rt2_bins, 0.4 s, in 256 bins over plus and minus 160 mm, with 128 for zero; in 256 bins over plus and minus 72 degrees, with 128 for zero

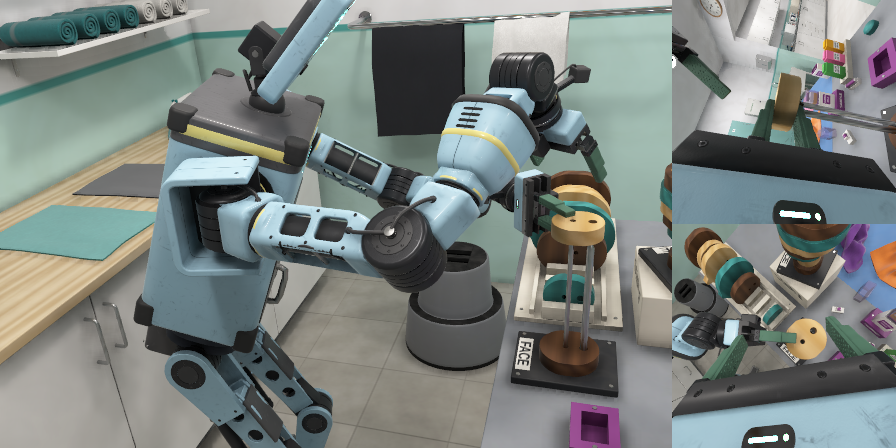R 612 -182 377, 44 37 -82, 64 -77 0, 110. L 615 -182 274, 41 -91 0, 0 0 -100, 26. Base. Camera 340 -1202 765, -11 90 -42, 99 7 -10

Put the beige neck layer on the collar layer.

0 128 128 128 128 128 128 0 128 127 121 132 130 128 252 128 128 128
